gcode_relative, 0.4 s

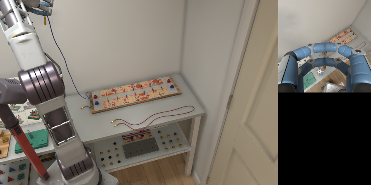R 604 290 711, 68 15 -72, 23 -97 1, 0, tips 18 -4 130, 18 5 131, -18 6 131, -18 -7 131. Camera -12 -548 1082, 62 41 -66, 51 -86 -5

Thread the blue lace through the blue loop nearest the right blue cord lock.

G91 G1 X0.0 Y0.0 Z0.0 A0.0 B0.0 C0.0 S0.5
